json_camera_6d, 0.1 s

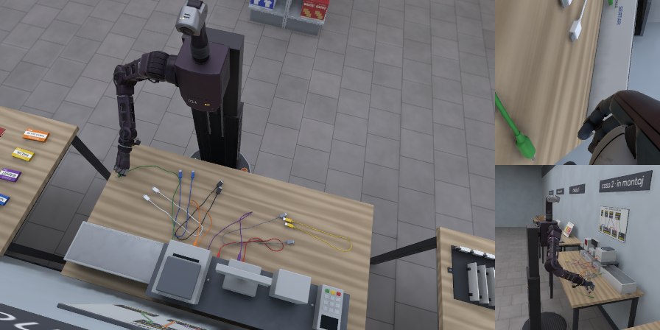R -635 31 1443, -69 56 46, 43 83 -36, 15, tips 14 20 91, 14 59 92, 5 37 62, -8 34 56, -18 32 50. Base. Camera 2210, 6 -43 -90
{"arm": {"position": [-0.635, 0.031, 1.443], "rotation": [0.582, 0.055, 0.811, 0.429, 0.826, -0.364], "gripper": 0.015, "thumb": [0.014, 0.020, 0.091], "index": [0.014, 0.059, 0.092], "middle": [0.005, 0.037, 0.062], "ring": [-0.008, 0.034, 0.056], "little": [-0.018, 0.032, 0.050]}, "base": [0.000, 0.000, 0.000]}

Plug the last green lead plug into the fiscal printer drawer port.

{"arm": {"position": [-0.636, 0.032, 1.445], "rotation": [0.580, 0.050, 0.813, 0.437, 0.823, -0.363], "gripper": 0.015, "thumb": [0.014, 0.020, 0.091], "index": [0.014, 0.059, 0.092], "middle": [0.005, 0.037, 0.063], "ring": [-0.008, 0.033, 0.056], "little": [-0.018, 0.032, 0.050]}, "base": [0.000, 0.000, 0.000]}
